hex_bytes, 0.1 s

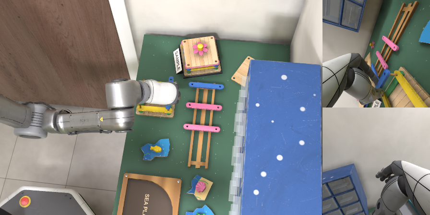R -61 951 99, 58 63 53, 76 -17 -63, 104, tips 9 -10 133, 25 112 135, 7 113 135, -11 113 131. L -69 1284 647, 8 82 56, -99 0 14, 3, tips 16 -38 134, 17 -65 135, 7 -48 68, -11 -47 60. Base. Camera 1348, -7 90 42, 100 7 0

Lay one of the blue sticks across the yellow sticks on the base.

8008008008008008000008008008008008008008008008008008008008157FB811800800800FFF800800800800800800800800800800800800800800800
